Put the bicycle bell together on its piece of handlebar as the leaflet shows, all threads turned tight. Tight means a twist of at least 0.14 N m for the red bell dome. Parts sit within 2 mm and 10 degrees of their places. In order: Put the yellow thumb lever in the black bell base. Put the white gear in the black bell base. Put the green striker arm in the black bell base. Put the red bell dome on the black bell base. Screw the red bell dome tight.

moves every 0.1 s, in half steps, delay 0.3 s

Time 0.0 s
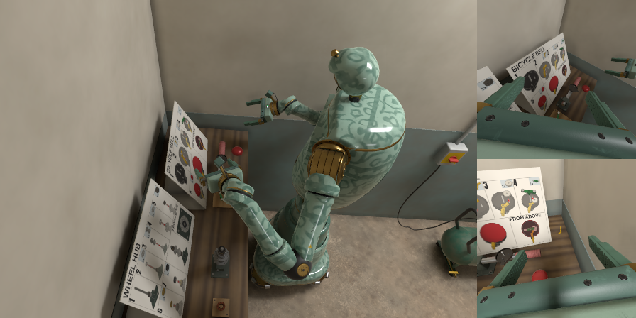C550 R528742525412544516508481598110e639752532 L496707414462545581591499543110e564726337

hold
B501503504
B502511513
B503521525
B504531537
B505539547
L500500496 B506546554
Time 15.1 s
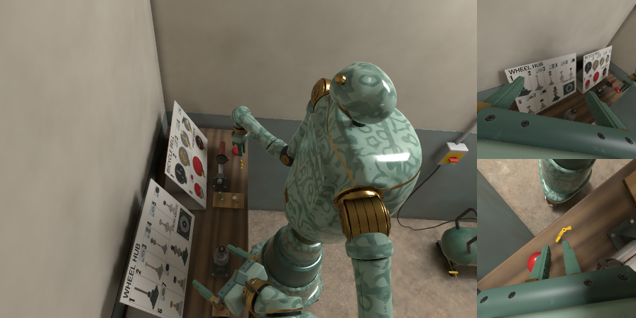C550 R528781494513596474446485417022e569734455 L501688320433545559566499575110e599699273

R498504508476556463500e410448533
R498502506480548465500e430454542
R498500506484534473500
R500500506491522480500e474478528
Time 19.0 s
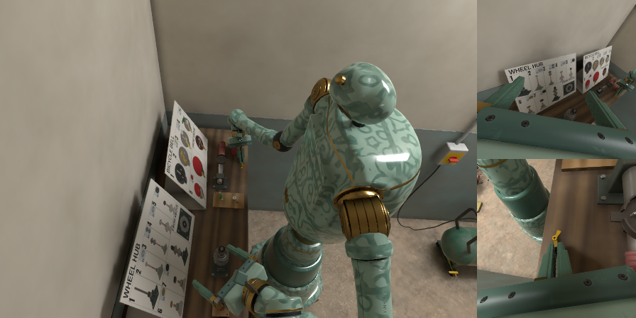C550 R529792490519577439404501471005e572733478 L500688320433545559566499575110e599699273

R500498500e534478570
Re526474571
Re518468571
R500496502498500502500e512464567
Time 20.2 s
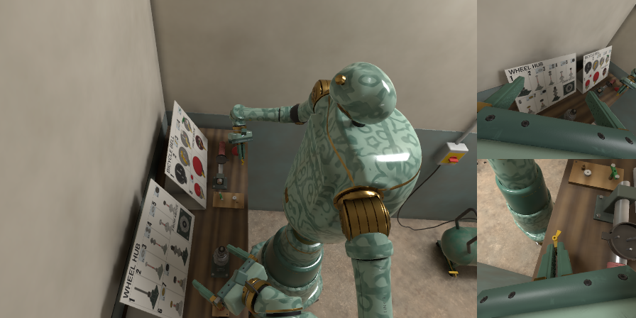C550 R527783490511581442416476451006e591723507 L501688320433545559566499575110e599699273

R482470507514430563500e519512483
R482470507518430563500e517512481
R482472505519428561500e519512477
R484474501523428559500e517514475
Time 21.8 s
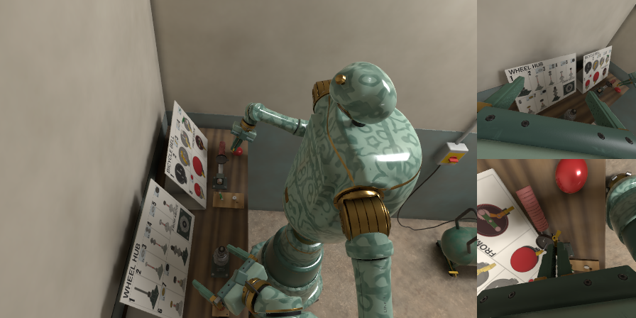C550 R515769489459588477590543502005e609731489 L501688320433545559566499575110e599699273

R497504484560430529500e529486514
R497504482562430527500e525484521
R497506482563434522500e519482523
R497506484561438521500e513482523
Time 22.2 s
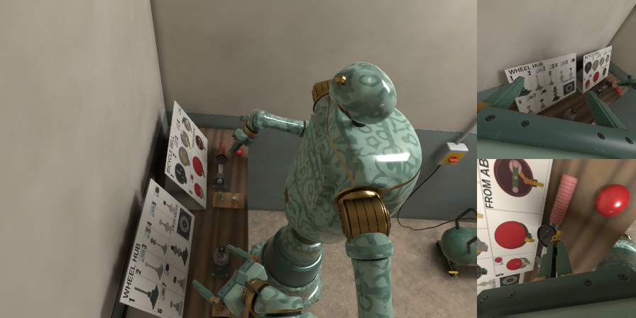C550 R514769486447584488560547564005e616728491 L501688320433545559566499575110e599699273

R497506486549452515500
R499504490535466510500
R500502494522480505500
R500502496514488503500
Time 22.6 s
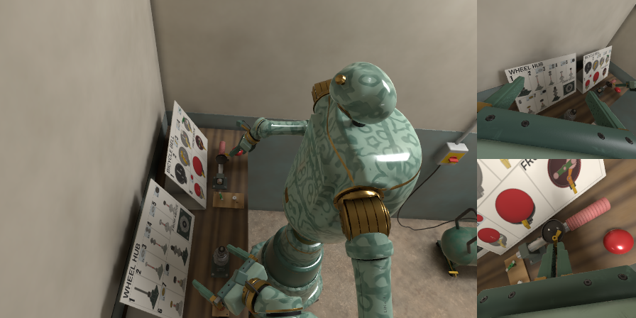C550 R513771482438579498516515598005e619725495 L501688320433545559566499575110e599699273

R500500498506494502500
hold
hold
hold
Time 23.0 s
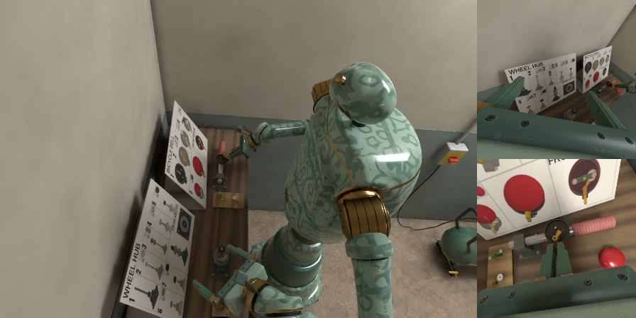C550 R513771481436576501502500600005e619724497 L501688320433545559566499575110e599699273

R494510506500498500500
R491520511502496500500
R492520508
R498516504500498500500
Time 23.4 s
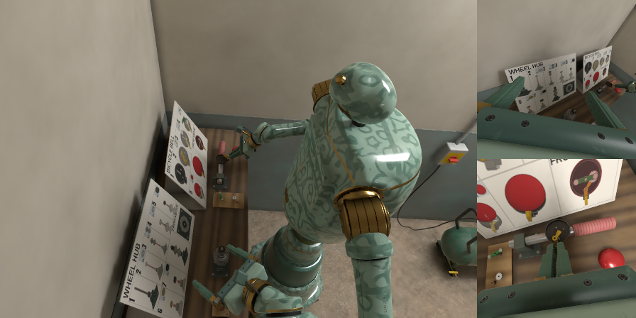C550 R513772481436577500501500600005e618724497 L501688320433545559566499575110e599699273

R500516502
R500516500e500504492
R502512500
hold
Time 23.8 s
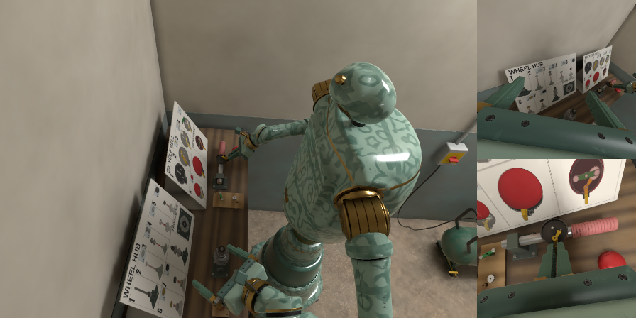C550 R511776482435576499499500600005e617723499 L501688320433545559566499575110e599699273

hold
R500502500500500498513
hold
hold
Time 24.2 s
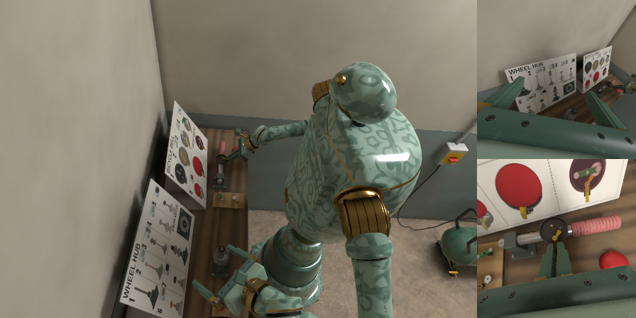C550 R512777482435576500499500600005e617724497 L500688320433545559566499575110e599699273

hold
R506486500498502500500
R514468497494504500500
R520458491480518495500
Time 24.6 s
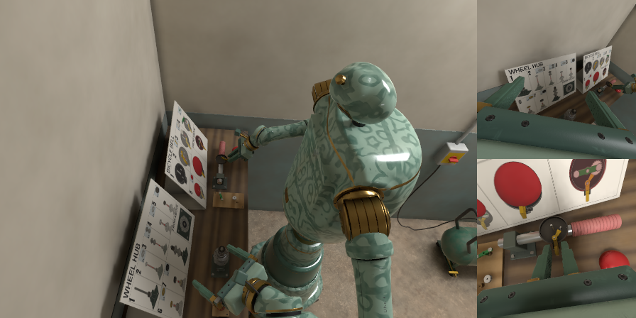C550 R512778482436577500499500600018e617724498 L501688320433545559566499575110e599699273

R521462481455540489500e514512467
R521468475439558481510e511522447
R522470471433564478500e503526442
R522470471432566474500e497524444
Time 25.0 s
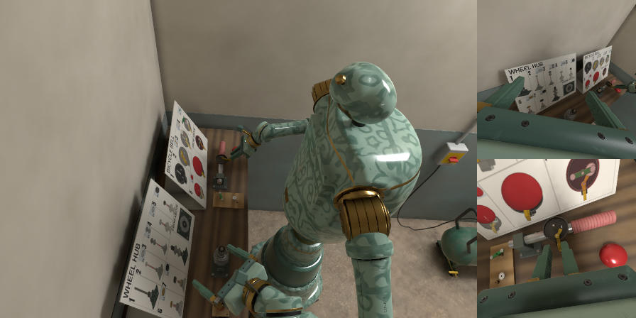C550 R515770481438579496514516598018e620724496 L501688321433545559566499575110e599699273

R524470469434570470500e489524445
R522470469436570468500e483522449
R520472469440572465500e477522455
R518478469444572461500e474518463
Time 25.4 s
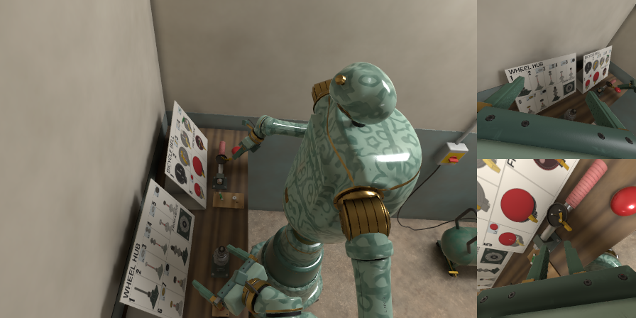C550 R520764474448584484560549563028e620729484 L501688320433545559566499575110e599699273

R516484467445572457500e470516470
R512492465447572455500e466516474
R508500463449572453500e467516476
R504506464453574451500e465512478
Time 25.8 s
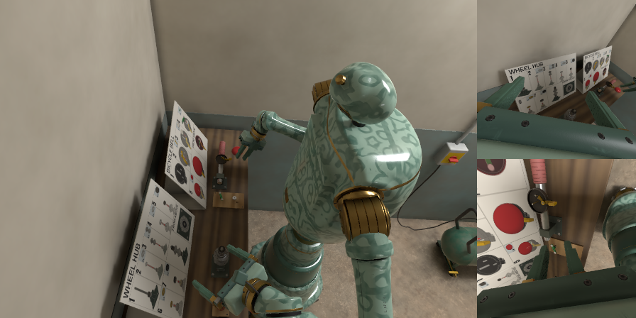C550 R524759468459587472590543501028e616732475 L501688320433545559566499575110e599699273

R500512464457572448500e465510482
R498518468461572446500e465508488
R496518472463572444500e466508496
R497518474465572440500e466506502
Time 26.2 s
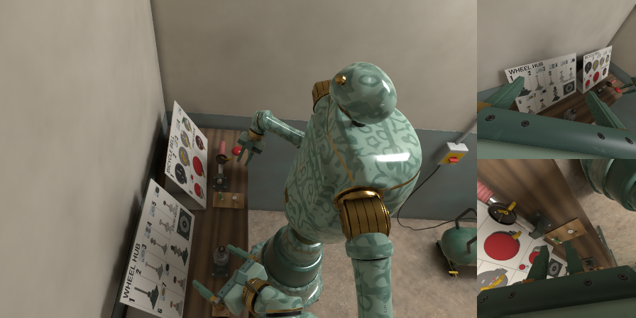C550 R525760460471587461583502444028e609735470 L501688320433545559566499575110e599699273

R497520476468572438500e466504508
R495522478472570435500e469502510
R493524476476570435500e467502510
R493524476480570433500e467500510
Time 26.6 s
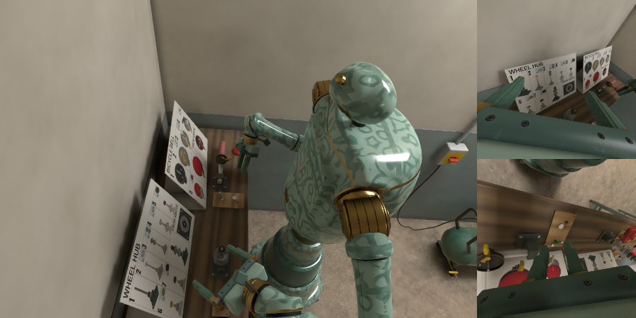C550 R524765454486585449527454415028e602736470 L501688320433545559566499575110e599699273

R493528474484568431500e467500510
R491530474486566429500e462500508
R489532475488566427500e460500506
R487532477492564426500e458498504
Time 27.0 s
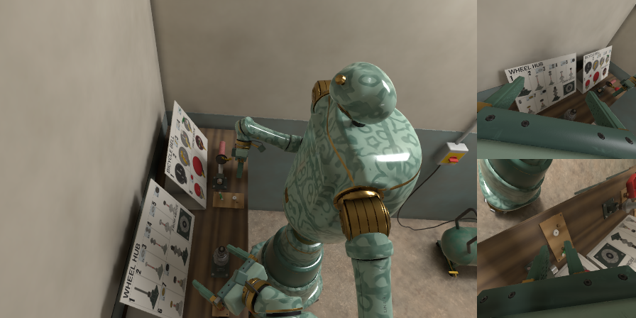C550 R523770449498581442467445423028e595737472 L501688320433545559566499575110e599699273

R487534477496560428500e456496502
R487532479498552436500e460496498
R491524482501538452500e470498498
R493514488502524468500e480498497
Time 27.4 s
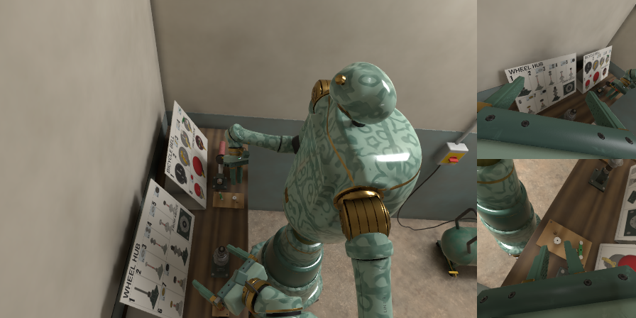C550 R520779443513574434411479459028e586736473 L500688320433545559566499575110e599699273

R496508494501514482500
R498504498500508492500
R500502500
hold
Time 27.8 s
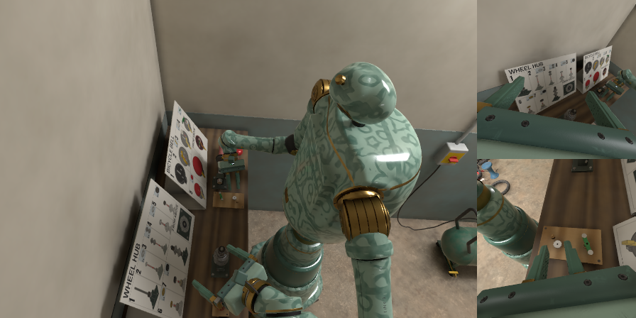C550 R518781441518571432403499474028e581736473 L500688320433545559566499575110e599699273

hold
R505516488
R509532477502498500500
R511536473
R507530478500500500500
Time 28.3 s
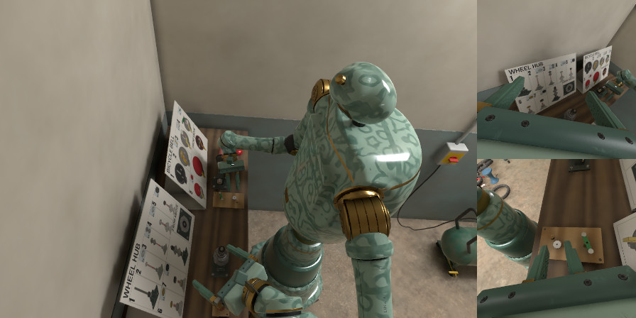C550 R518782441517571431403500475028e581736472 L501688320433545559566499575110e599699273

R505524484
R503514490
R502506496
hold
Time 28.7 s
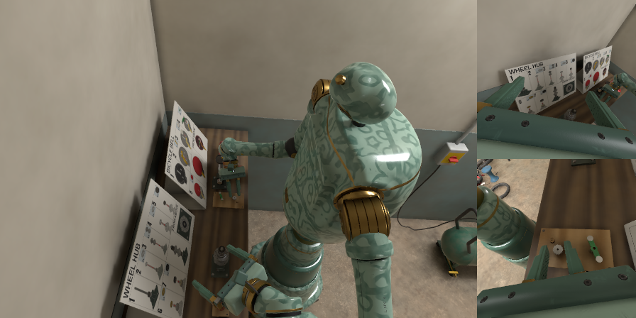C550 R520789435518571432403500475028e581736467 L500688320433545559566499575110e599699273

hold
hold
R500500500500500500482
hold
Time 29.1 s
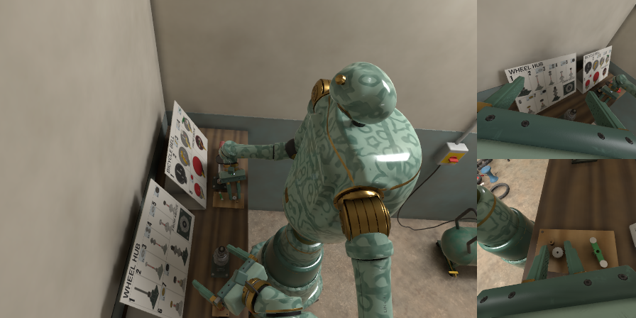C550 R521791434518571432403500475028e581736467 L501688320433545559566499575110e599699273

R500498500
hold
R502486502
R502462506e508502508
R505436522500502500500e517500525
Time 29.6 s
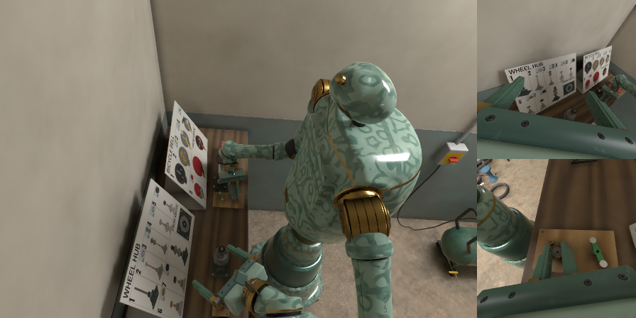C550 R520791434518571432403500475017e581736467 L500688320433545559566499575110e599699273

R511418545500506500500e525496553
R516408563500508498500e526488579
R518404571498510498500e525480593
R508416578498510498500e513474595
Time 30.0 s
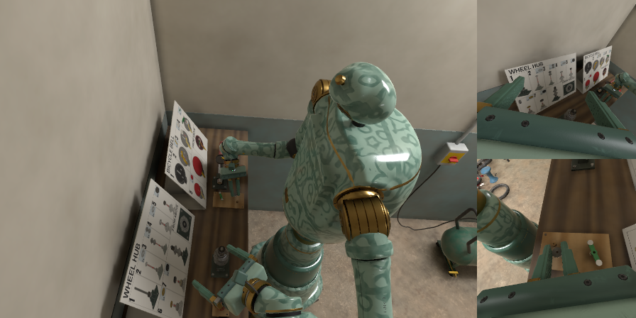C550 R521781437516572432403500476017e585736472 L500688320433545559566499575110e599699273

R493436585498510498500e499470584
R477462587498510498500e486472565
R465488584498510500500e476480541
R458510576500512500500e469488522
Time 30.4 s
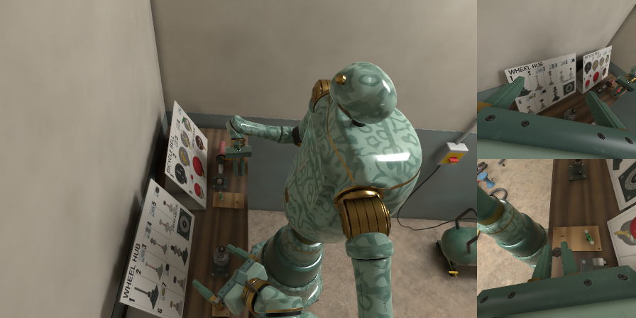C550 R523763453511572431401500484017e589732491 L501688320433545559566499575110e599699273

R454522571502512500500e464492508
R450530569502512500500e456492499
R448538567502512500500e446492493
R451540559502510502500
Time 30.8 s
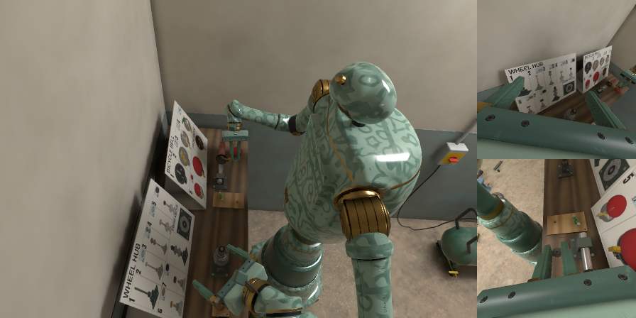C550 R516761470506571430400500492017e582728497 L501688321433545559566499575110e599699273

R461534546502508502500
R474524530
R483516519
R490508509502502500500
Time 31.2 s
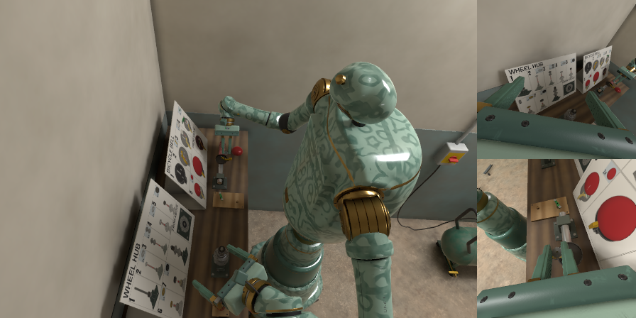C550 R505769484501570429400500499017e572726496 L500688321433545559566499575110e599699273

R496504504
hold
R502500500
hold
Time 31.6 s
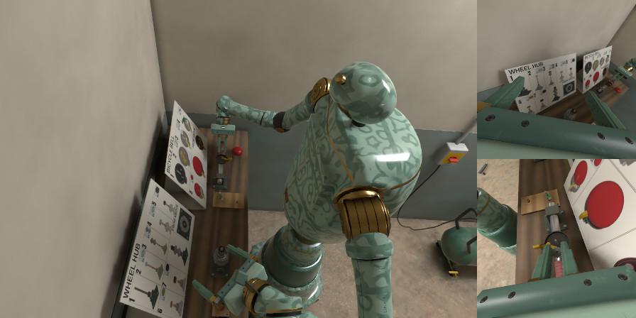C550 R502772487500571430400500501017e568725496 L500688320433545559566499575110e599699273

R502504492
R503512482498500502500
R503516480
R501514488
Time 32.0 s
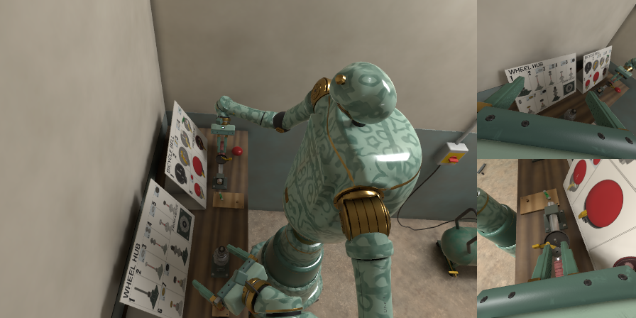C550 R502772486500571430400500501017e568725495 L501688320433545559566499575110e599699273

R502514496
R500516500
R500516500
hold
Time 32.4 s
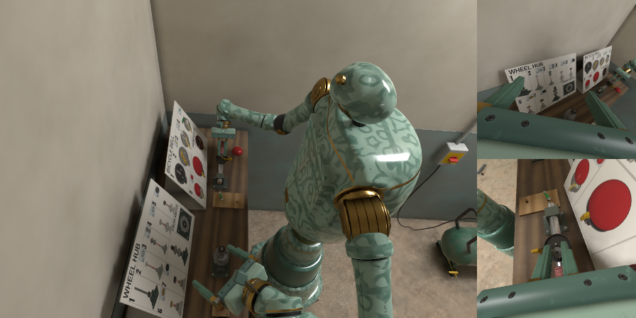C550 R503775483499570429400499501017e569727493 L501688320433545559566499575110e599699273

R502508500
R502504500
hold
R502504500502500498510
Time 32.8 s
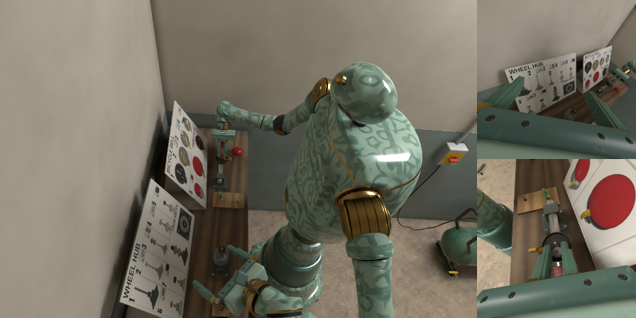C550 R503777483499570429400499501017e568727492 L500688321433545559566499575110e599699273

R502504500502500498505
hold
hold
R502492500e502504496
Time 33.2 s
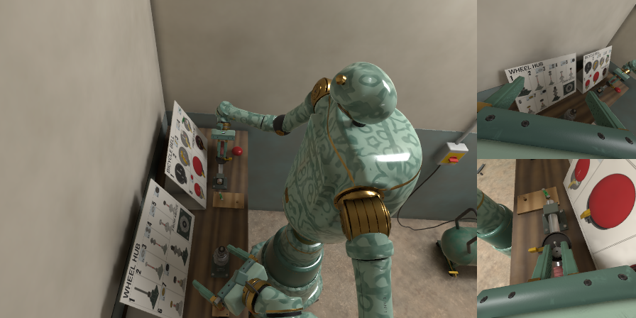C550 R503777483499571429400500501021e568727492 L501688320433545559566499575110e599699273

R502472500e506502502
R501456488500496500500
R502452468502492502503
R502466436504486502500
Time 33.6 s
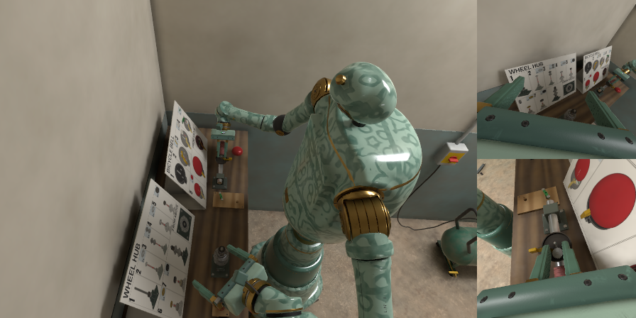C550 R503776483499571430400500501022e569727492 L500688320433545559566499575110e599699273

R502488400504480502500e500516464
R503510382504476500500e489520443
R503524382506476500500e484518433
R502532394506476502500e482514435
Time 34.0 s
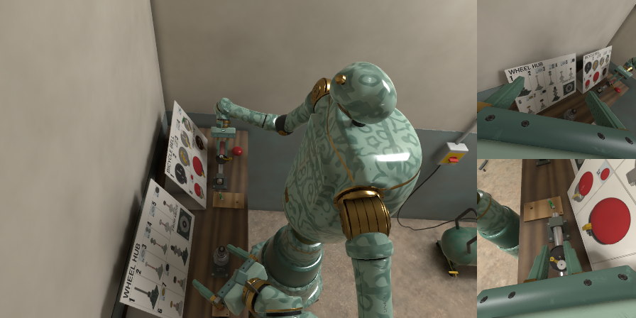C550 R503768471505573432400499492025e571729490 L501688321433545559566499575110e599699273

R503534406504478502500e481510439
R502530428502482500500e483504451
R501522446502488500500e488502463
R502516466502492502500e493500474
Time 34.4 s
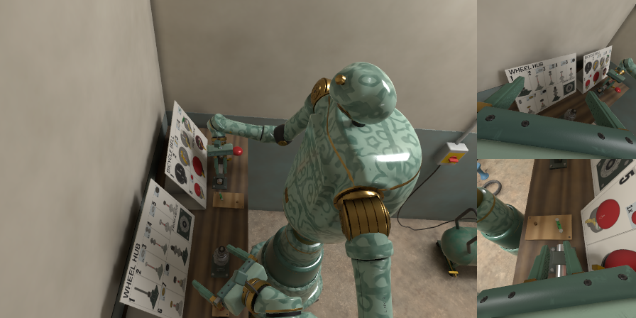C550 R504773450515576436403499476025e567732477 L500688320433545559566499575110e599699273

R501510478e497500484
R499504488500498500500e498500492
hold
hold
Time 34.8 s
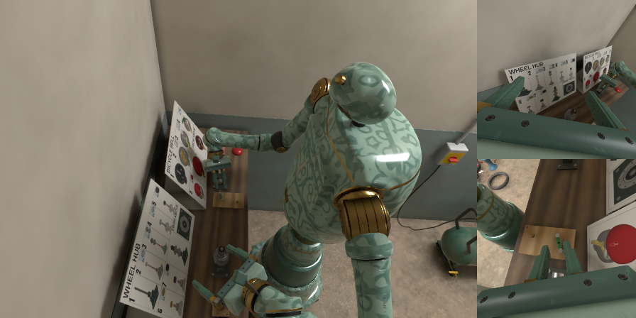C550 R504778439520576439405500468025e565732471 L500688320433545559566499575110e599699273

hold
hold
R506518492
R507534484
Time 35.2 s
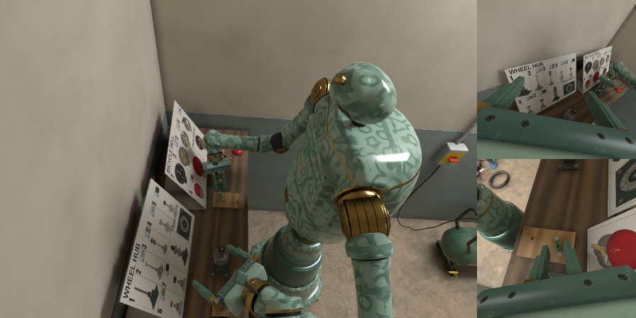C550 R504778438521576439405500467025e564732470 L500688320433545559566499575110e599699273

R507538482
R505530486502500502500
R505522490
R504514494
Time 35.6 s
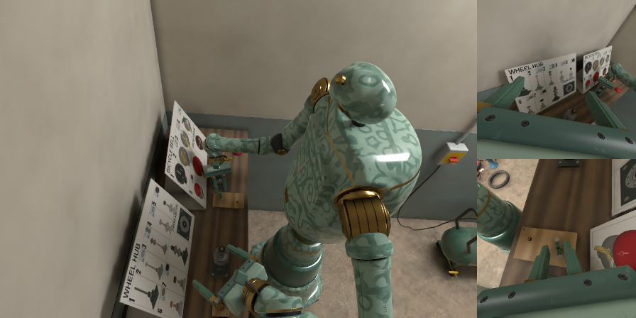C550 R505784436521576439406500467025e565732468 L500688320433545559566499575110e599699273

R502508496
hold
hold
hold
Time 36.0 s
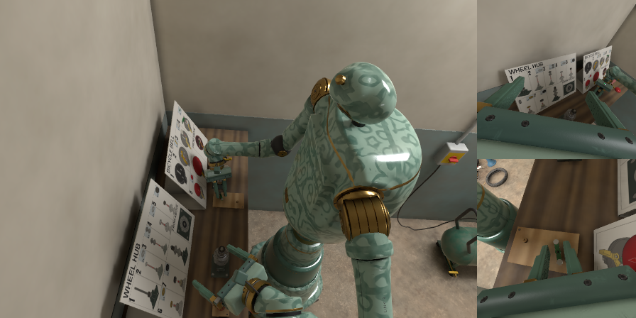C550 R505787434521577440406500467025e565733466 L501688320433545559566499575110e599699273

R502498502500500500475
hold
R500500500
hold
R500492500
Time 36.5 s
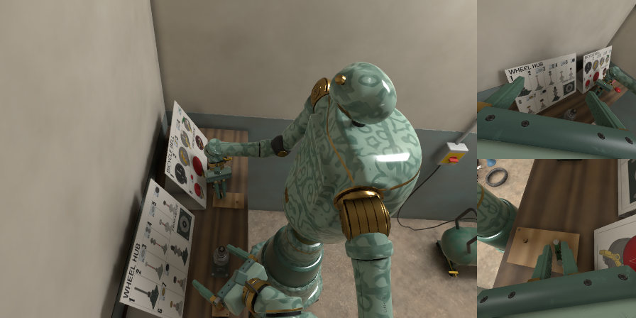C550 R505787434521577440406500467009e566733466 L500688320433545559566499575110e599699273

R500476500
R502458508
R503446522500504500500e511502517
R505448552500510498500e516502535
R509460590500518498500e525500557
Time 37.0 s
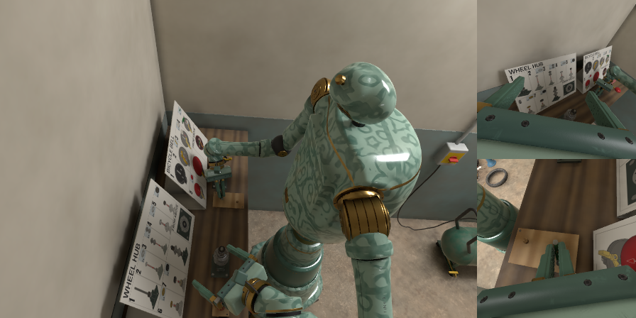C550 R505784434520577440405500467009e566733468 L500688320433545559566499575110e599699273

R513468617500522498500e534496574
R513470629498524500500e534490578
R513472623498524500500e532486572
R510476610500524500500e527484561
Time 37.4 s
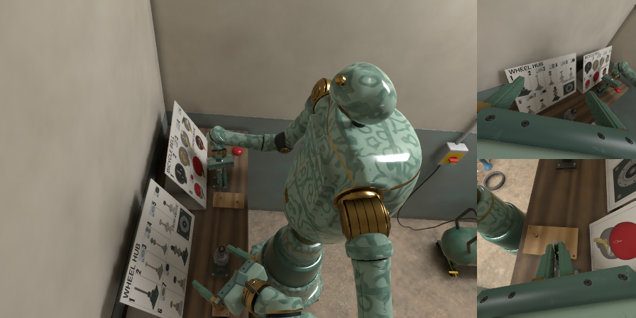C550 R507774448514578439403500477009e572733478 L500688320433545559566499575110e598699273

R507480586500520500500e521486547
R506486562500514500500e514490533
R504490542500510498500e509492522
R504494528
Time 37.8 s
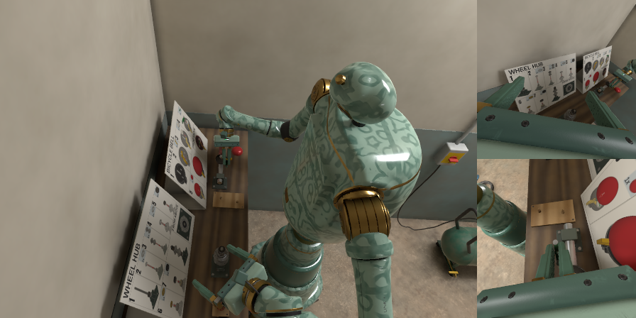C550 R509769472503577436400499494009e578730491 L501688321433545559566499575110e599699273

R501496514500502500500
R500500506
hold
hold
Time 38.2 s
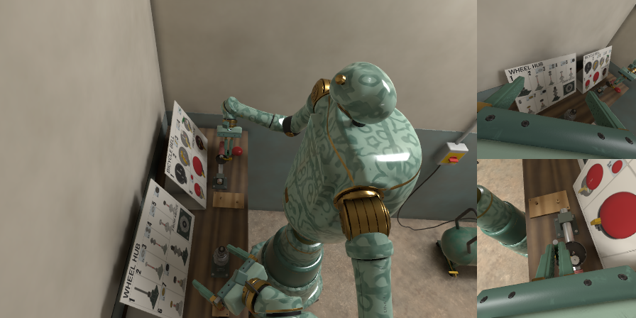C550 R510767480500577436400500500009e579729495 L501688320433545559566499575110e599699273

hold
R480502497500502500500
R462506496
R462508498
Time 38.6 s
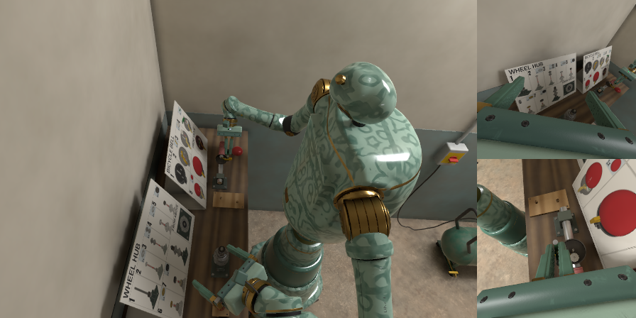C550 R510767481500577436400500500009e579729495 L501688320433545559566499575110e599699273

R474508499
R488510499
R498512500e493506484
R500514500
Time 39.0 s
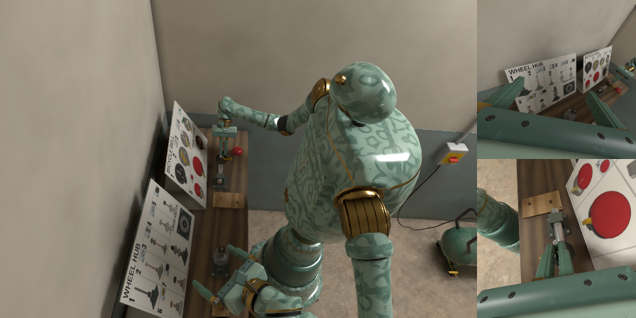C550 R503769480500577436400500501009e572728493 L500688320433545559566499575110e599699273

R500514500
hold
hold
hold
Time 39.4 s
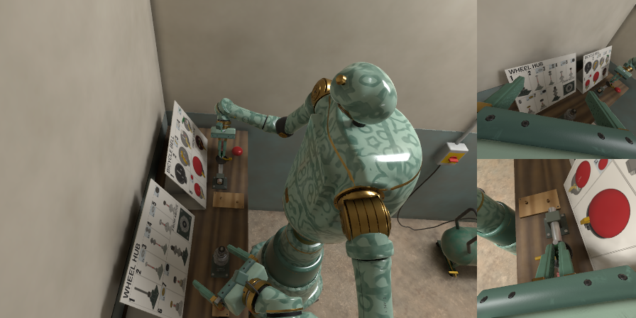C550 R503771480499577436400500501009e571729491 L501688320433545559566499575110e599699273

hold
hold
hold
R500512500
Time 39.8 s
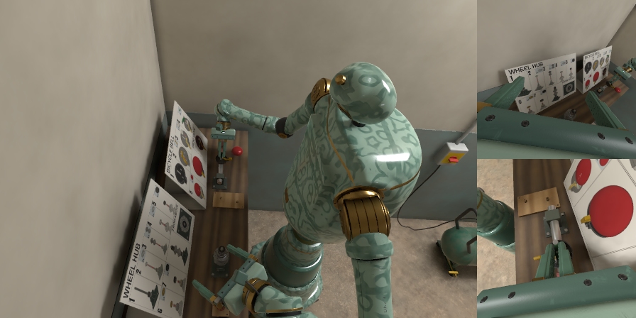C550 R503772480499577436400500501009e571729491 L501688320433545559566499575110e599699273

R500522500
R498522500
R500516500
R500508500
hold
